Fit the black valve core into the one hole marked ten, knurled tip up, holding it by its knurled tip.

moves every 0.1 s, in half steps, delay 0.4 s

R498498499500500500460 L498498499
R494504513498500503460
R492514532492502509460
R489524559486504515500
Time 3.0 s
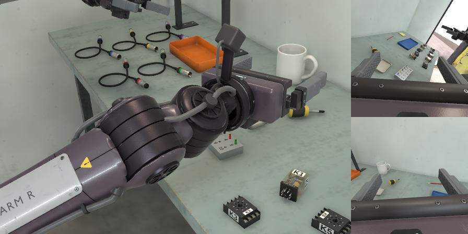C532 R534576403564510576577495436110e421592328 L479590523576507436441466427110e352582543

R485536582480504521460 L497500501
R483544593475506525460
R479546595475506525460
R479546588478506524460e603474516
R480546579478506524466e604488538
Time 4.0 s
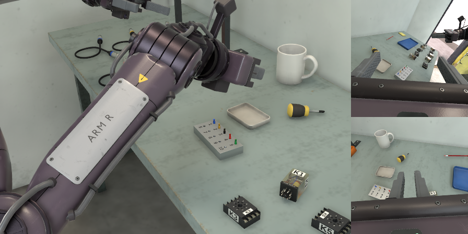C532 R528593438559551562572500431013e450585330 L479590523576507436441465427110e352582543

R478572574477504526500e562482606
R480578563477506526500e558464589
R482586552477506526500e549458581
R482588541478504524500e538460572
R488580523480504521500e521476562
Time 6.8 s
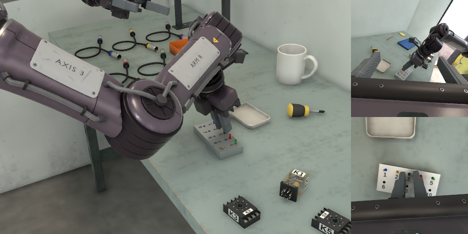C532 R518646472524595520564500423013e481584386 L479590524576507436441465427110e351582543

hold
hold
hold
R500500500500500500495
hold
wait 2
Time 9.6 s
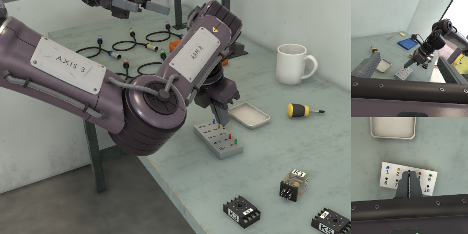C532 R517640471524595521565500424003e482582385 L479590524576507436441465427110e351582543

R505516484e498500487
R500512493
hold
hold
hold
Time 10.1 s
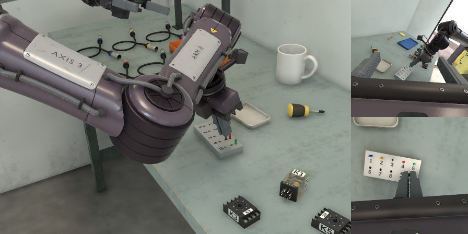C532 R518641460524595520565500424003e485576373 L479590523576507436441465427110e351582543

R495502492
R493504489
R496506491501502498500
R500504496
R499504497500500500500
R498504499500500500490
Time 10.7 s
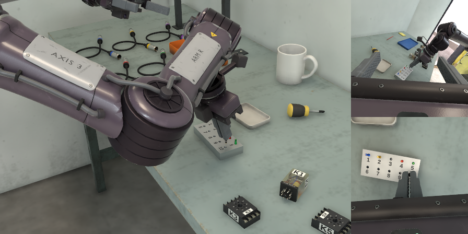C532 R517642459524595520565500424003e485577372 L479590524576507436441465427110e351582543

R498506499
R499504497
hold
R499500497500500500504
hold
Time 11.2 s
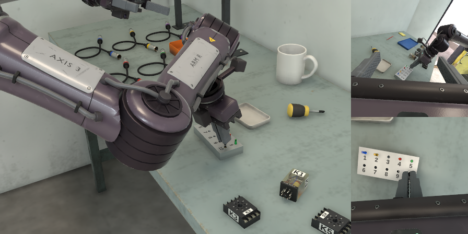C532 R517644458525595520564500423003e484577371 L479590523576507436441465427110e351582543

R498498499
hold
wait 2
R499502497
R499506497
R498508499
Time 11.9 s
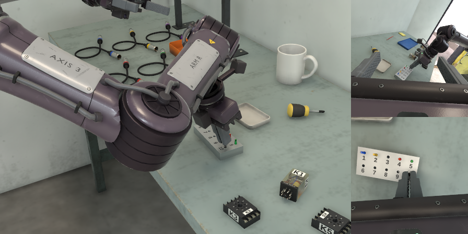C532 R517645458525595520564500423003e484577371 L479590523576507436441465427110e351582543

R498508499
R499508497
R499504497
hold
hold
hold
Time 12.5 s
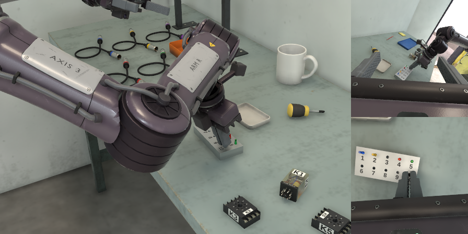C532 R517647458525595520564500423003e484578371 L479590523576507436441465427110e351582543

R499500497500500500512
hold
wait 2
R498496499
R498488499
R498476499500500500540
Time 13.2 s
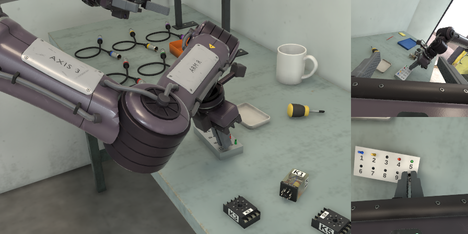C532 R517647458525595520564500423012e484578371 L479590524576507436441465427110e351582543

R498462496500500500540
R496448495501500498540e514474499
R491430492501500498540e525450494
R486416489501500498540e529432492
R483418485501500498538e525428494
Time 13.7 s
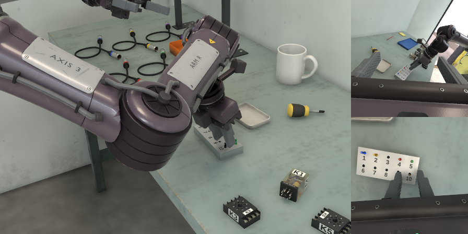C532 R517644458525595520564500423036e484577371 L479590523576507436441465427110e351582543

R483428485e520434491
R485446486e513448494
R490462489498500499500e509462496
R494478494e506476501
hold
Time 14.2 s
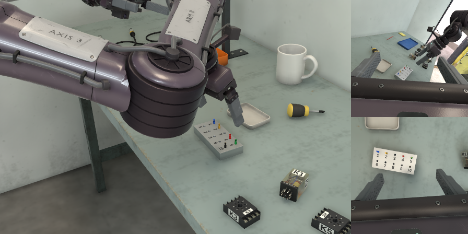C532 R514624456527594521564499423108e490563368 L479590523576507436441465427110e351582543

hold
hold
hold
hold
hold
